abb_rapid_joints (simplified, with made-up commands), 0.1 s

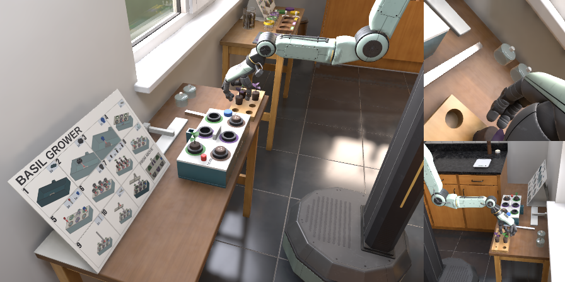R joints -4 3 88 -12 -60 3, 577 8 58, -10 -18 -98, 99 1 -10, 49, tips 20 22 149, 31 90 150, 9 91 150, -13 49 79. Torso joints 822. Base. Camera 281 1179 730, 27 -75 -60, -94 -33 -1
MoveAbsJ [-4.2,2.8,87.8,-11.7,-60.0,2.8], v10, fine, tool0;
g_MoveTo 49.4;
Set_thumb [19.8,22.1,148.8];
Set_index [30.8,90.4,150.3];
Set_middle [8.6,90.8,149.8];
Set_ring [-13.3,48.9,79.2];
Set_torso [822.3];
Set_base [0.0,0.0,0.0];

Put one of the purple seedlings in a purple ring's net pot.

MoveAbsJ [-4.2,2.8,87.7,-11.7,-60.0,2.8], v10, fine, tool0;
g_MoveTo 46.7;
Set_thumb [19.8,24.1,148.8];
Set_index [30.8,87.4,150.4];
Set_middle [8.6,88.8,149.8];
Set_ring [-13.3,48.8,78.9];
Set_base [0.1,0.0,0.0];
